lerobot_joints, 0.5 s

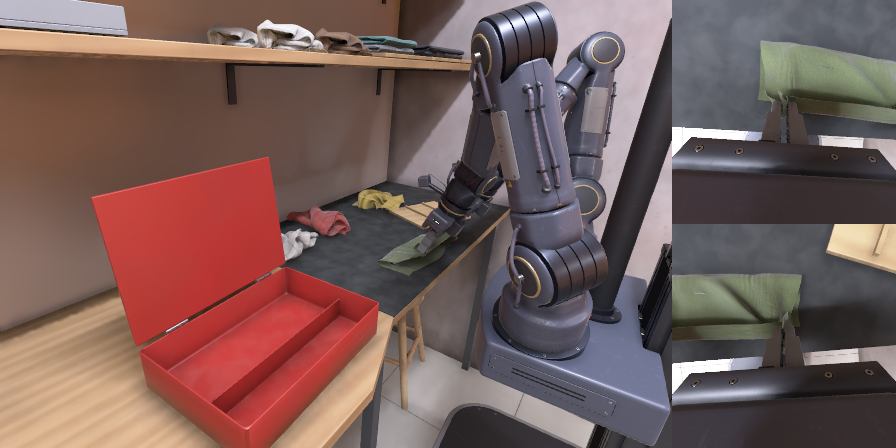R joints -18 6 6 146 -72 31 88, 322 -162 71, 43 -3 -90, -8 -100 0, 3. L joints -38 26 10 132 -68 38 99, 339 16 71, 43 -4 -90, -8 -100 0, 6. Torso joints 441. Base. Camera 57 845 471, 51 -77 -38, -83 -56 2
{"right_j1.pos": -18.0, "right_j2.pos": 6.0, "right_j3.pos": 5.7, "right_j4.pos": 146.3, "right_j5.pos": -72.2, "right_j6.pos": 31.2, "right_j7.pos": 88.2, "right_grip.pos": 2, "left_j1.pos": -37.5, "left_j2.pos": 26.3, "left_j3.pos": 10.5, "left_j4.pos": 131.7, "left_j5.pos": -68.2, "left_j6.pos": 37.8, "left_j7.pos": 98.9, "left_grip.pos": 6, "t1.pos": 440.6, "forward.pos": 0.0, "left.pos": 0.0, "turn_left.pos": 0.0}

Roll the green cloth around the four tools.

{"right_j1.pos": -17.9, "right_j2.pos": 7.0, "right_j3.pos": 5.4, "right_j4.pos": 146.6, "right_j5.pos": -74.7, "right_j6.pos": 30.7, "right_j7.pos": 90.6, "right_grip.pos": 3, "left_j1.pos": -37.5, "left_j2.pos": 27.1, "left_j3.pos": 10.5, "left_j4.pos": 131.9, "left_j5.pos": -69.7, "left_j6.pos": 37.7, "left_j7.pos": 100.5, "left_grip.pos": 5, "t1.pos": 440.8, "forward.pos": 0.0, "left.pos": -0.2, "turn_left.pos": 0.0}
